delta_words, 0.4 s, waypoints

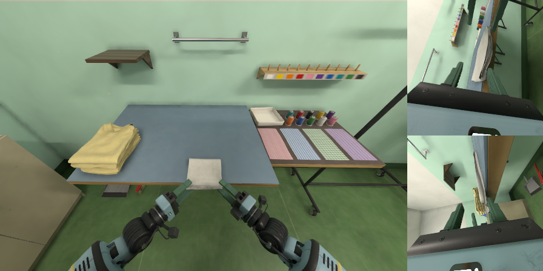R 71 504 249, -68 -1 73, -1 100 0, 54. L -58 506 249, 68 2 73, 0 100 -2, 54. Base. Head 0 43. Camera 533, 0 68 73, 100 0 0

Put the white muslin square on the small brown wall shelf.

R up 5 away 5 L up 5 away 6 cw 1 B500500500
